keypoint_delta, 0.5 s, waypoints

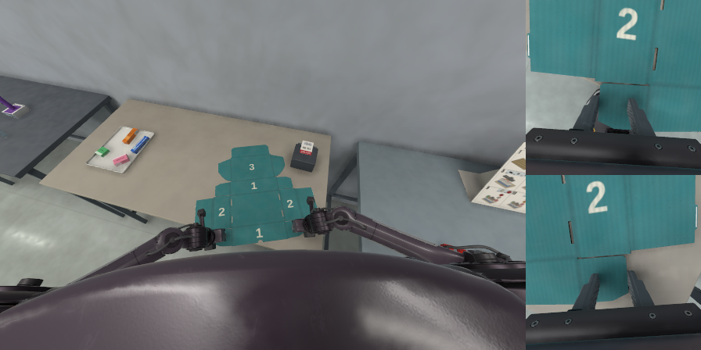R 159 772 207, -15 97 19, 98 13 12, 41. L -190 774 167, 10 97 23, 98 -13 12, 41. Base. Camera 789, 0 85 52, 100 0 0

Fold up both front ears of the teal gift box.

R475500501508503502499499501 L499499506491503497500500498 B500500500
